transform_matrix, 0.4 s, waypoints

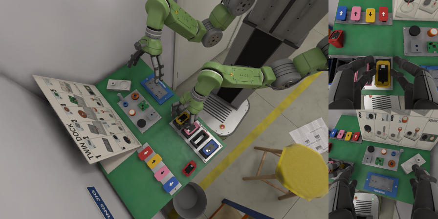R 450 -320 181, 55 8 -83, 6 -100 -6, 126, tips 18 -74 147, 18 74 147, -18 74 147, -18 -74 147. L 497 -88 83, 48 -9 -87, -18 -98 0, 44, tips 18 30 147, 18 -30 146, -18 -23 149, -18 23 149. Base. Camera 711 18 798, -27 -25 -93, -63 78 -3
right matrix: 0.836 0.061 0.546 0.450 0.020 -0.997 0.080 -0.320 0.549 -0.056 -0.834 0.181; gripper: 0.126; thumb: 0.018 -0.074 0.147; index: 0.018 0.074 0.147; middle: -0.018 0.074 0.147; ring: -0.018 -0.074 0.147
left matrix: 0.857 -0.179 0.484 0.497 -0.158 -0.984 -0.085 -0.088 0.491 -0.003 -0.871 0.083; gripper: 0.044; thumb: 0.018 0.030 0.147; index: 0.018 -0.030 0.146; middle: -0.018 -0.023 0.149; ring: -0.018 0.023 0.149
base: 0.000 0.000 0.000

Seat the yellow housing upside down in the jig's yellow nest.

right matrix: 0.836 0.061 0.545 0.450 0.020 -0.997 0.080 -0.320 0.548 -0.056 -0.835 0.181
left matrix: 0.856 -0.180 0.485 0.497 -0.159 -0.984 -0.086 -0.088 0.492 -0.004 -0.870 0.071; index: 0.018 -0.031 0.146; middle: -0.018 -0.014 0.147; ring: -0.018 0.014 0.147
